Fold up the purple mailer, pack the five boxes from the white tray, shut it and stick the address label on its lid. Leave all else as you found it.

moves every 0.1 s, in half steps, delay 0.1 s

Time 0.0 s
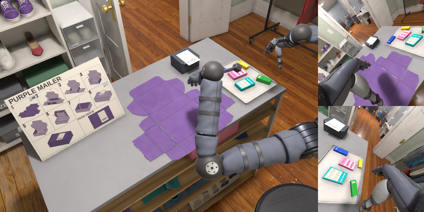C547 R616710512500600500474500597096t515488623i521606624m504606625r487607622l472604602e700684495 L528700453500600500526500403096t515512623i521394624m504394625r487393622l472396602e523704370

hold
R500496500 L500496500
R500488500e500488500 L500488500e500488500
R500474500e500474500 L500476500e500476500
R500464500e500464500 L502464500e500466500
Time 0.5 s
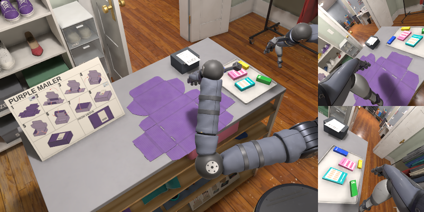C547 R616708512500600500474500597096t515488623i521606624m504606625r487607622l472604602e700682495 L528698453500600500526500403096t515512623i521394624m504394625r487393622l472396602e523702370

R502456498e500458500 L502454498e500454500
R502446500e500452500 L500446500e501442496
R500448500e500452500 L500448500e500446498
R500454500e498454500 L500452500e500452500
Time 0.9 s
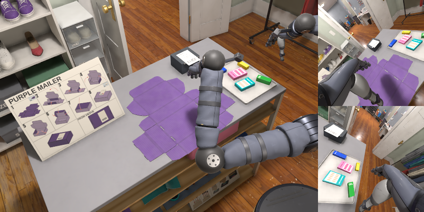C547 R616697512500600500474500597096t515488623i521606624m504606625r487607622l472604602e700673495 L528688453500600500526500403096t515512623i521394624m504394625r487393622l472396602e523692369

R500458500e500456500 L500456500e500458500
R500458500e500458500 L500458500e500460500
R500458500e500458500 L502460500e500460500
R500458498e500458500 L502458500e500460500
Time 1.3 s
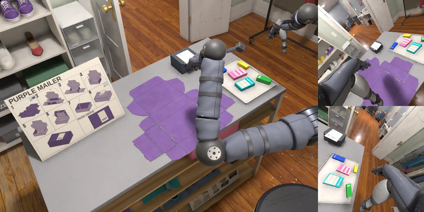C547 R616687512500600500474500597096t515488623i521606624m504606625r487607622l472604602e700663495 L528678453500600500526500403096t515512623i521394624m504394625r487393622l472396602e523682369

R500460498e500458500 L500458500e500460502
R500458500e500458500 L500456500e500458500
R502456500e500458500 L500458500e500456500
R502460500e500460500 L500460498e500462500
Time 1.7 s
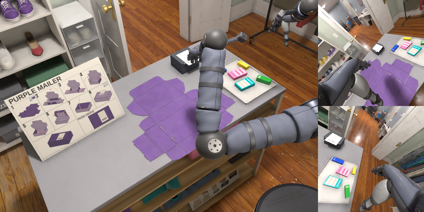C547 R616678512500600500474500597096t515488623i521606624m504606625r487607622l472604602e700654495 L528669453500600500526500403096t515512623i521394624m504394625r487393622l472396602e523672369

R500462500e500462500 L500462498e500462500
R500462500e500462500 L500462500e500462500
R500462500e500462500 L500464500e500464502
R500470500e502466500 L500470500e500474502
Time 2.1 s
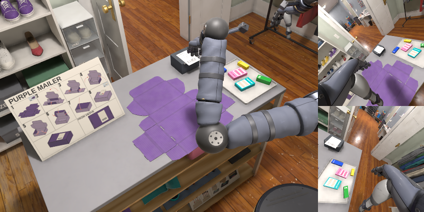C547 R616670512500600500474500597096t515488623i521606624m504606625r487607622l472604602e700645495 L528660453500600500526500403096t515512623i521394624m504394625r487393622l472396602e523664369

R500482500e502476502 L502480500e499486504
R502492500
hold
R500500500
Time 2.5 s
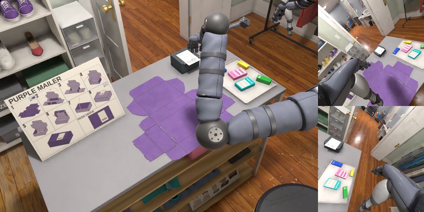C547 R616666512500600500474500597096t515488623i521606624m504606625r487607622l472604602e700640495 L528657453500600500526500403096t515512623i521394624m504394625r487393622l472396602e523660370

hold
hold
hold
B500500495
B500500488
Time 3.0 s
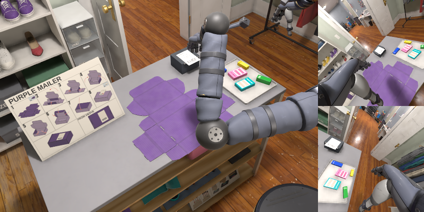C547 R616666511500600500474500597096t515488623i521606624m504606625r487607622l472604602e700640495 L528657453500600500526500403096t515512623i521394624m504394625r487393622l472396602e523660370

B500500479
R504500503 B500500472
L504498503 B500500464
B500500457
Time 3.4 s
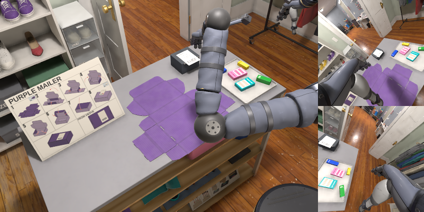C547 R623666514500600500480500598096t515488623i521606624m504606625r487607622l472604602e707640493 L532657461500600500520500402096t515512623i521394624m504394625r487393622l472396602e523660378

B500500451
R502498500 B500500445
L502500502 B500500439
R504498501 B500500433
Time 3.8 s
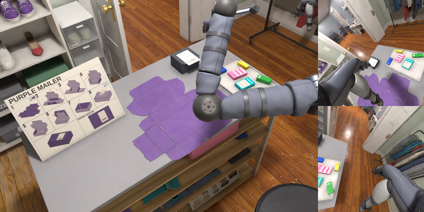C547 R643666519500600500494500600096t515488623i521606624m504606625r487607622l472604602e722640485 L545657480500600500506500400096t515512623i521394624m504394625r487393622l472396602e524660398

B500500429
B500500426
R502500498 B500500423
B500500420
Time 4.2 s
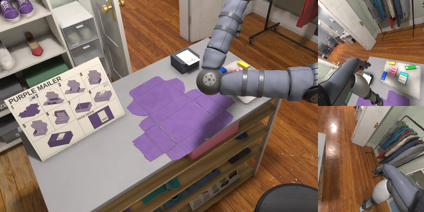C547 R673666520500600500516500599096t515488623i521606624m504606625r487607622l472604602e743640470 L569657503500600500484500401096t515512623i521394624m504394625r487393622l472396602e530659428

B500500419
L502498498 B500500418
B500500418
B500500419
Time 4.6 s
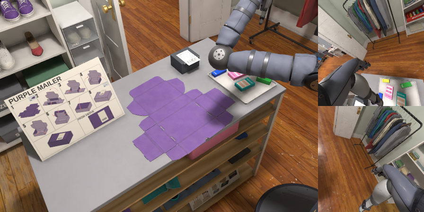C547 R706666513500600500539500592096t515488623i521606624m504606625r487607622l472604602e762640447 L601657523500600500460500408096t515512623i521394624m504394625r487393622l472396602e545659459

B500500421
B500500423
B500500426
B500500430
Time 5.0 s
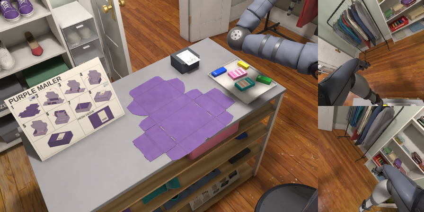C547 R737666499500600500561500580096t515488623i521606624m504606625r487607622l472604602e775640421 L637657533500600500439500420096t515512623i521394624m504394625r487393622l472396602e567659485

B500500435
B500500440
L498500500 B500500446
R498500502 B500500453
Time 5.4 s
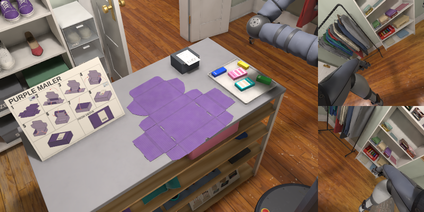C547 R759666481500600500575500566096t515488623i521606624m504606625r487607622l472604602e780640398 L668657535500600500425500434096t515512623i521394624m504394625r487393622l472396602e590659503

L498500500 B500500460
B500500466
R498498500 B500500473
R498498500 L498498500 B500500482
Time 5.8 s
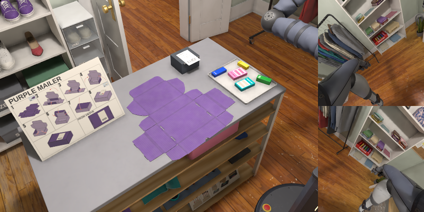C547 R770666469500600500583500555096t515488623i521606624m504606625r487607622l472604602e781640383 L687657534500600500417500445096t515512623i521394624m504394625r487393622l472396602e606659511

B500500490
R498500502 L496500501 B499500497
B493500500
B483500501
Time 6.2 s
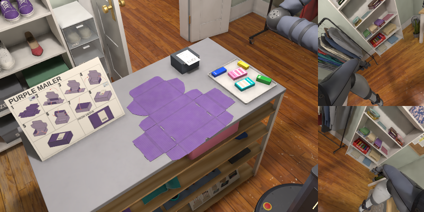C547 R773666465500600500585500552096t515488623i521606624m504606625r487607622l472604602e781640379 L693657533500600500415500448096t515512623i521394624m504394625r487393622l472396602e611660513

B473500501
R491494493 B463500501
B455500501
B448500501
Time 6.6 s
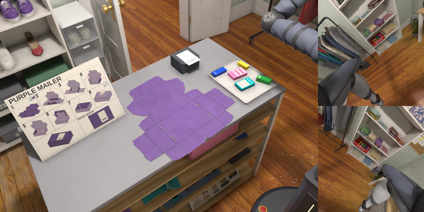C547 R764667459500600500585500552096t515488623i521606624m504606625r487607622l472604602e771640373 L683657527500600500415500448096t515512623i521394624m504394625r487393622l472396602e601660507

B443500501
B438500500
B434500500
B432500501
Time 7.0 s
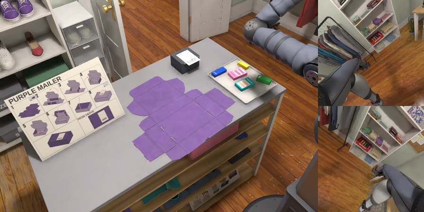C547 R742666447500600500585500553096t515488623i521606624m504606625r487607622l472604602e750640360 L661657514500600500415500447096t515512623i521394624m504394625r487393622l472396602e580660494

B433500501
B435500501
B437500501
B442500501
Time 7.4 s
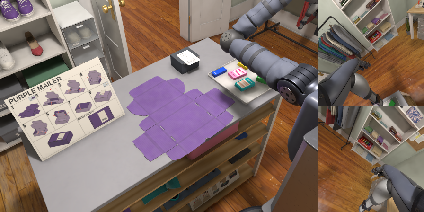C547 R716666431500600500585500553096t515488623i521606624m504606625r487607622l472604602e725640345 L635657498500600500415500447096t515512623i521394624m504394625r487393622l472396602e555660479

B448500501
B455500501
B463500500
B472500500
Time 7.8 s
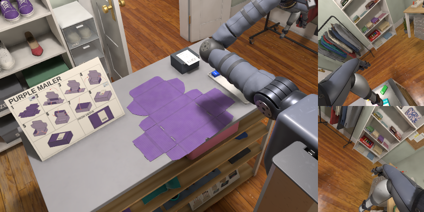C547 R696666419500600500585500553096t515488623i521606624m504606625r487607622l472604602e705640333 L615656486500600500415500447096t515512623i521394624m504394625r487393622l472396602e534660466

B482500500
B492500500
B498500502
B500500508
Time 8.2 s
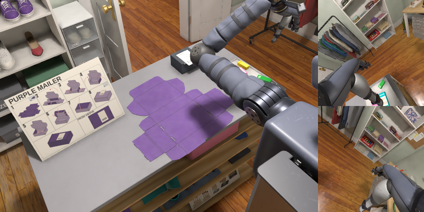C547 R689666414500600500585500553096t515488623i521606624m504606625r487607622l472604602e698640329 L607656481500600500415500447096t515512623i521394624m504394625r487393622l472396602e527660461

B501500516
R496498499 B501500523
R494498501 L494498499 B500500529
B500500536
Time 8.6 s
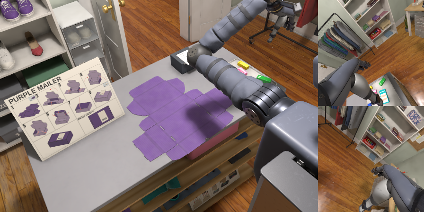C547 R686666419500600500582500557096t515488623i521606624m504606625r487607622l472604602e698640334 L602657483500600500418500443096t515512623i521394624m504394625r487393622l472396602e522660459

L498500500 B500500542
B500500548
B500500553
R498498500 B500500558
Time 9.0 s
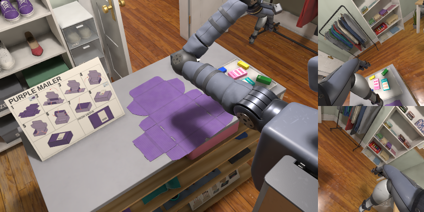C547 R674666432500600500575500566096t515488623i521606624m504606625r487607622l472604602e697640349 L582657484500600500425500434096t515512623i521394624m504394625r487393622l472396602e506660451

B500500563
R498500500 L498500500 B500500568
R498500500 B500500571
B500500574
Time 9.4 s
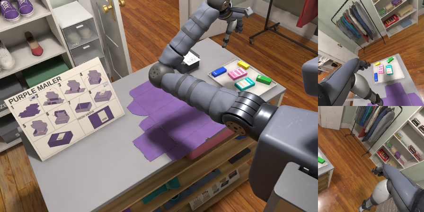C547 R653666448500600500561500580096t515488623i521606624m504606625r487607622l472604602e691640371 L553657482500600500439500421096t515512623i521394624m504394625r487393622l472396602e485660435

L498498498 B500500578
B500500580
B500500582
B500500583
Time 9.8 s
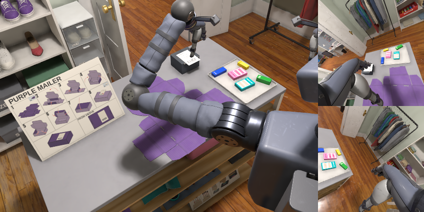C547 R623666462500600500540500592096t515488623i521606624m504606625r487607622l472604602e679640396 L518657471500600500460500408096t515512623i521394624m504394625r487393622l472396602e463661409

B500500584
B500500583
L500500498 B500500583
B500500582
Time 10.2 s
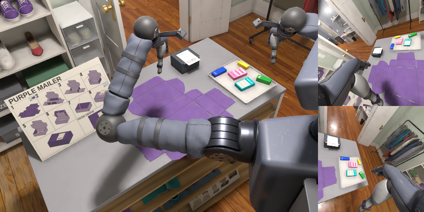C547 R589666469500600500516500599096t515488623i521606624m504606625r487607622l472604602e659640419 L485657451500600500484500401096t515512623i521394624m504394625r487393622l472396602e447661377

B500500580
B500500577
B500500575
B500500572
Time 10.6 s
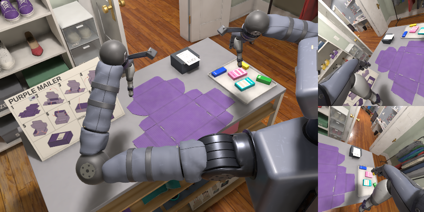C547 R555666467500600500491500600096t515488623i521606624m504606625r487607622l472604602e636640435 L458657424500600500509500400096t515512623i521394624m504394625r487393622l472396602e440661343

B500500567
B500500563
L502500502 B500500558
B500500553
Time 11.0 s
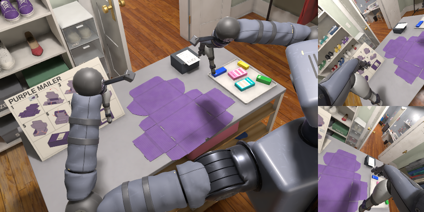C547 R528666458500600500471500596096t515488623i521606624m504606625r487607622l472604602e613640445 L442657397500600500529500404096t515512623i521394624m504394625r487393622l472396602e441661314

B500500547
L502498500 B500500541
B500500535
R504500503 L502498502 B500500529
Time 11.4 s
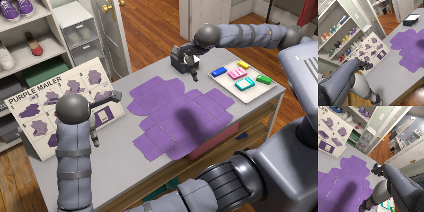C547 R509666449500600500457500590096t515488623i521606624m504606625r487607622l472604602e596640448 L434657376500600500543500410096t515512623i521394624m504394625r487393622l472396602e445661293

B500500522
L502500502 B500500515
L504500503 B500500508
R502500502 L502500502
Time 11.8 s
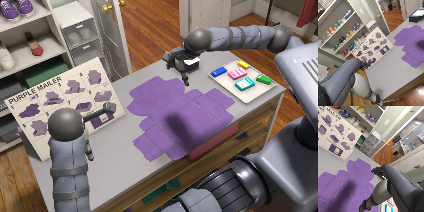C547 R502666444500600500450500587096t515488623i521606624m504606625r487607622l472604602e588640449 L431657365500600500550500413096t515512623i521394624m504394625r487393622l472396602e448660284

hold
hold
hold
hold
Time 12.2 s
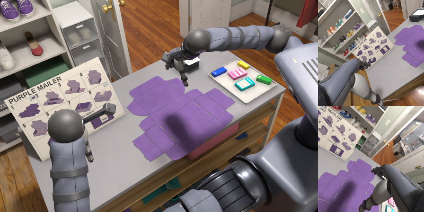C547 R501666444500600500450500587096t515488623i521606624m504606625r487607622l472604602e587640449 L431657365500600500550500413096t515512623i521394624m504394625r487393622l472396602e448660283

hold
R498502498498500502500
R495506491491500505500
R490512484485502508500e506504503
R487516478478502513500e511502506
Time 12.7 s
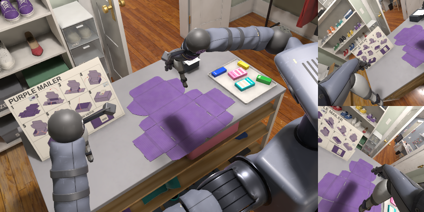C547 R500667442497600496450503587096t515488623i521606624m504606625r487607622l472604602e587641450 L431657365500600500550500413096t515512623i521394624m504394625r487393622l472396602e448660283

R484518469471504516500e509506505
R481520461463506517500e509510505
R478520454457508520500e513518508
R477516448448512523500e513518508
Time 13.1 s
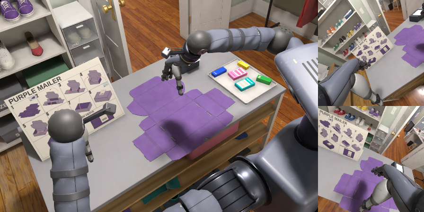C547 R496671434485595472452517586096t515488623i521606624m504606625r487607622l472604602e589642451 L431657365500600500550500413096t515512623i521394624m504394625r487393622l472396602e448660283

R476508442438516524500e517518508
R476498438430520522500e517520508
R478486438422524521500e519522509
R478472442412530520500e523524509
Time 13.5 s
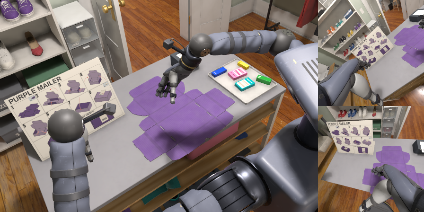C547 R489671419464568436457549576096t515488623i521606624m504606625r487607622l472604602e593646452 L431657365500600500550500413096t515512623i521394624m504394625r487393622l472396602e448660283

R479456451403534517500e525530510
R481438465395536513500e527532510
R482422483387536512500e531532510
R487410508380538509500e533532509
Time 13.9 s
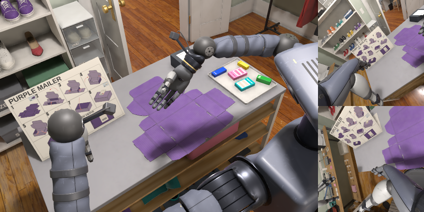C547 R483658409439504421464587532096t515488623i521606624m504606625r487607622l472604602e598652454 L431657365500600500550500413096t515512623i521394624m504394625r487393622l472396602e448660283

R491404537374538506500e531538506
R496402568370538506500e530542504
R505412596366536503500e534544503
R513428619366534503500e534538503
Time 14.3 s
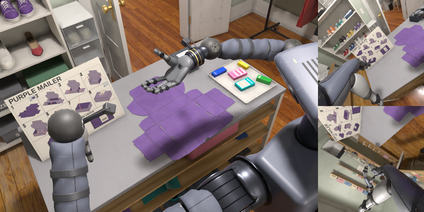C547 R481635421423444470458580457096t515488623i521606624m504606625r487607622l472604602e605659456 L431657365500600500550500413096t515512623i521394624m504394625r487393622l472396602e448660283

R521452636366532503500e534538501
R530480646366530503500
R538508649368528504500
R545538642370528502500
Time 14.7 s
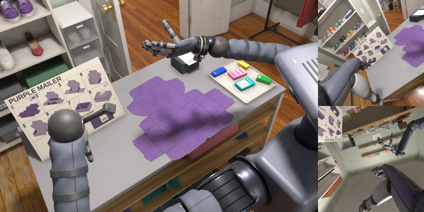C547 R486627454426453548442510419096t515488623i521606624m504606625r487607622l472604602e612667456 L431657365500600500550500413096t515512623i521394624m504394625r487393622l472396602e448660283

R551562628375528500500
R555584611379528501500
R560600593385530500500
R562610573391530497500e530534490
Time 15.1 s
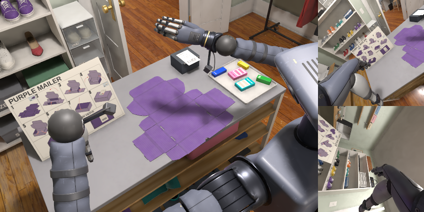C547 R498645482440517578428446457096t515488623i521606624m504606625r487607622l472604602e619673455 L431657365500600500550500413096t515512623i521394624m504394625r487393622l472396602e448660283

R567616556398532494500
R572620545407532489500
R578618533419532485500
R583614526430532480500e532520490
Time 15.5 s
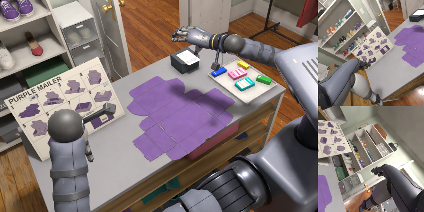C547 R514673493460572556422441520096t515488623i521606624m504606625r487607622l472604602e626679453 L431657365500600500550500413096t515512623i521394624m504394625r487393622l472396602e448660283

R584606518439528477500e528520490
R583594512447524476500e528516490
R580580507457520476500e525510491
R572568502465516477500e523506493
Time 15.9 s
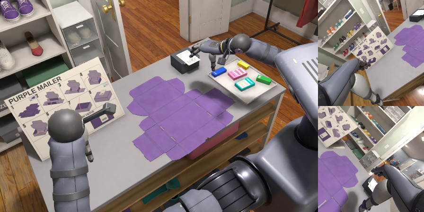C547 R533696495482596524423472557096t515488623i521606624m504606625r487607622l472604602e633683451 L431657365500600500550500413096t515512623i521394624m504394625r487393622l472396602e448660283

R565556499471512480500e519504495
R553544497476510482500e515504496
R539530497482506487500e508502497
R527518498489504492500
